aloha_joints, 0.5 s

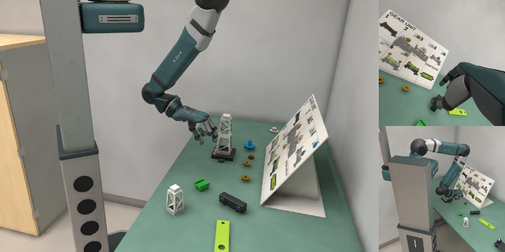R joints 48 97 122 -100 11, 295 -233 933, 36 -23 -90, 49 -78 40, 21, tips 15 21 124, 15 72 125, 6 44 75. Torso joints 966. Base. Camera -127 -1017 1355, 38 84 -39, 91 -41 2
[0.846, 1.685, 2.131, -1.743, 0.192, 0.22, 0.015, 0.021, 0.124, 0.015, 0.072, 0.125, 0.006, 0.044, 0.075, 0.966, 0.000, 0.000, 0.000]

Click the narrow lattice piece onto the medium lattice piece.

[1.178, 1.620, 2.128, -1.487, -0.031, 0.22, 0.015, 0.021, 0.124, 0.015, 0.072, 0.125, 0.006, 0.044, 0.075, 0.966, 0.000, 0.000, 0.001]
